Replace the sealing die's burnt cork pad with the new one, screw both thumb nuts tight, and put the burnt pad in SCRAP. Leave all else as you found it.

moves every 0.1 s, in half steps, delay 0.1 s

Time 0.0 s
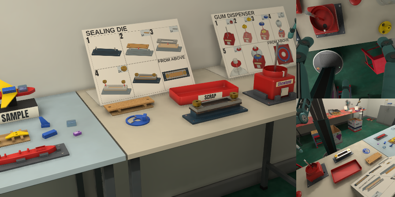C522 R641567555503599512597500477148t500416653i573542653m427542653e634534487

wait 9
R499502498
R496514487506500499500
R493528472514500498500
R490542456522500494500
R487552446528500493500
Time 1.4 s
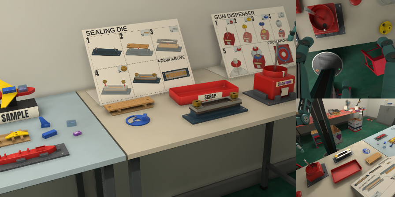C522 R640570552504599517597500477148t500416653i573542653m427542653e633539482

R485558441532500493500
R487558440531500491500
R487554442528500493500
R487550451526500494500
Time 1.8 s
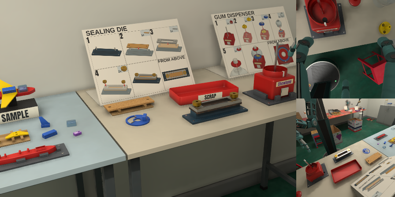C522 R638582540509592538597500477148t500416653i573542653m427542653e625555459

R490542461520500495500
R492530470515500495500
R497516484
hold
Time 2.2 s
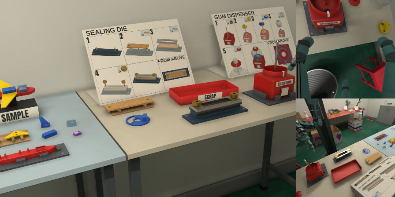C522 R635590532513585552597500477148t500416653i573542653m427542653e618562442

hold
hold
hold
B501500503
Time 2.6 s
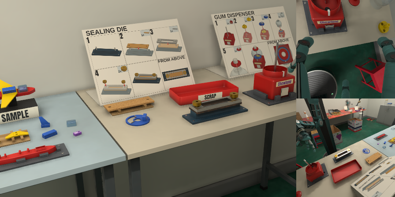C522 R635591531513584553597500477148t500416653i573542653m427542653e617562440

B502500513
B505500527
R498502501 B507500542
R496502502 B510500553
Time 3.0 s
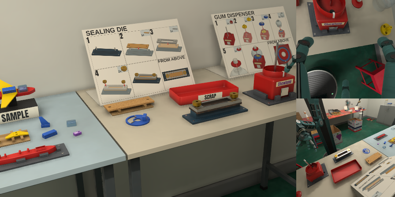C522 R631591533511584553598500480148t500416653i573542653m427542653e616562441

B512501563
R496500502 B513501570
B513501574
B513501574
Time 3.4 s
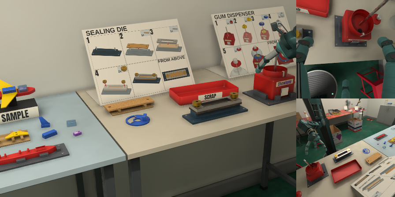C522 R606591538501584554600500498148t500416653i573542653m427542653e608562445

B513501572
B513501568
B512501561
B509501551
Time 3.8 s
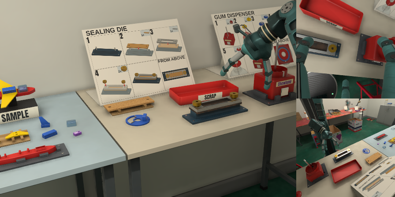C522 R576591538490584553598499520148t500416653i573542653m427542653e598562447

R502500499 B507500538
R504498498501500502500 B505500525
B502500511
R504500500
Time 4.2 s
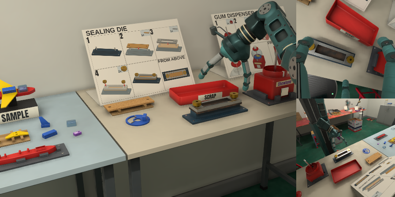C522 R559591535483584552595500531148t500416653i573542653m427542653e592562448

hold
hold
hold
R498500501
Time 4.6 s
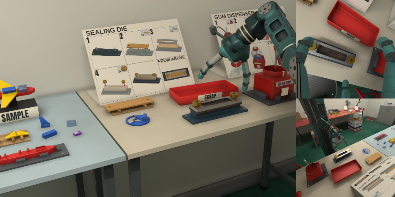C522 R559591535483584552595500532148t500416653i573542653m427542653e592562448

hold
hold
hold
R503502501495506503500t500505500i496498500m504498500
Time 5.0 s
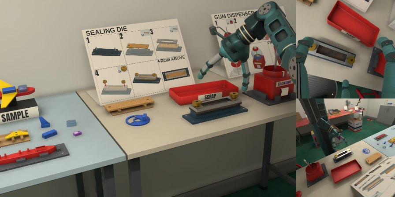C522 R559591535483584552595500532148t500416653i573542653m427542653e592562448

R504504503489514505500t500510500i491495500m509495500
R505504506483522506500t500511500i490494500m510494500
R508506507479526508500t500509500i491495500m509495500
R508508507479530508500t500507500i491495500m509495500
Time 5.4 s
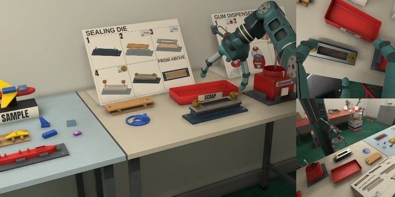C522 R560592535485588545598506520130t500426653i563537653m437537653e592562449

R510508506478532506500t500505500i491495500m509495500
R508506507478530506500t500505500i491495500m509495500
R508506507479530503500t500506500i491495500m509495500
R510506506481532502500t500508500i490494500m510494500
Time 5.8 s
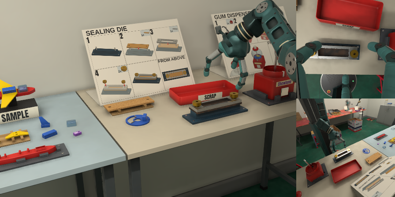C522 R562594537490594533599512496109t500434653i553531653m447531653e591561453

R508506507481532502500t500508500i490494500m510494500
R507508505480532501500t500508500i490494500m510494500
R508506507480532501500t500508500i490494500m510494500
R508508507482534500500t500508500i490494500m510494500
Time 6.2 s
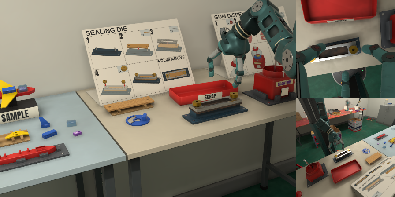C522 R564595538495598521595511471085t500444653i541524653m459524653e590560457

R508508507483534497500t500508500i489494500m511494500
R508508507483532497500t500511500i489494500m511494500
R510506506483532497500t500512500i495497500m505497500
R510506506484534494500t500512500i496497500m504497500
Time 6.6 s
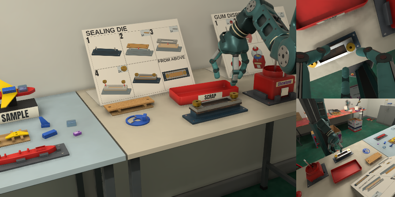C522 R566597539500600508585504447058t500455653i529517653m471517653e589558461

R508508507483534493500t500512500
R506508508486530494500t500509497i487492495m513492495
R505508506488526494500t500502500i499499500m501499500
R504512503493520495500t500502500
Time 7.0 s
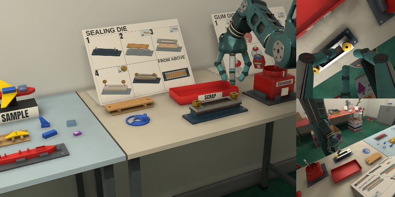C522 R568599540505600496570494429038t500469652i522513651m478513651e588556466

R503514501496512495500
R502510499
Ri501501500m499501500
R500502500500500500500
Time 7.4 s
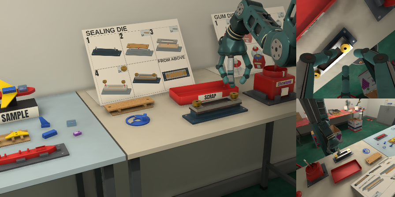C522 R568601540507599492564490424043t500470652i526515653m474515653e587556468

hold
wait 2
R500500500
Re501486497
Re500474496
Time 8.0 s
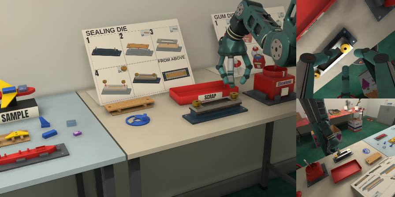C522 R568601540507599492564490424044t500470652i526515653m474515653e587556468

Re500468496
Re500470496
Re500470496
R500500500e501476497
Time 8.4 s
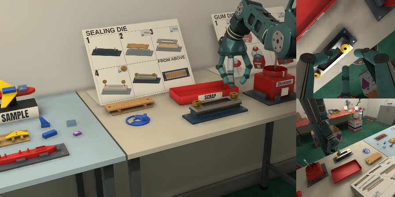C522 R568601540507599492564489424044t500470652i526515653m474515653e587549467

Re501486497
hold
hold
hold
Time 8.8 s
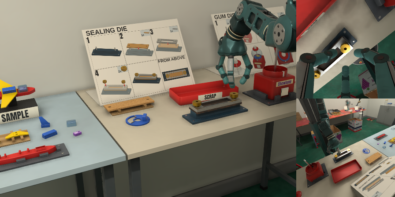C522 R568601540507599492564490424044t500470652i526515653m474515653e587546466

hold
R505522502500502500500
R509546505
R506552504500502500500
R502542504
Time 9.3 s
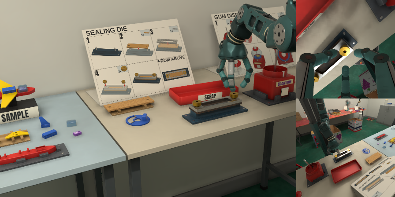C522 R569606541507599492563489423044t500470652i526515653m474515653e587546467

R500524500
R500508500500500500500
hold
hold
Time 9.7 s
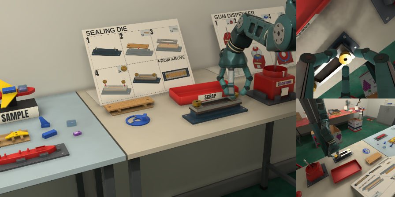C522 R570612541507599492563489423044t500470652i526515653m474515653e587546467

R500498500500508500500t500502500i499499500m501499500
R500500500500518500500t500505499i494496498m507496498
R500500500500522500500t500501500i499499500m501499500
R500500500500520500500
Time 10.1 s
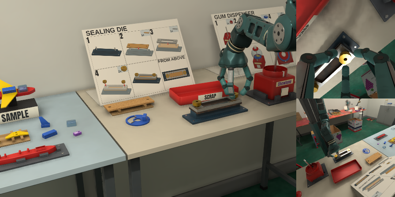C522 R570612541506599491558489419040t500472652i525514652m475514652e587546467

R499500498500512500500
hold
R500498500
hold
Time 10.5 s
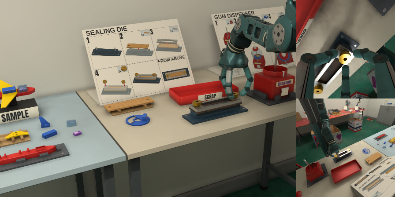C522 R569612541505599491550489414040t500472652i524514653m476514653e587546467

Rt500502500i497499500m503499500
Rt500504500i496497500m504497500
Rt500505500
R500500500500498500500t500504500i495497500m505497500
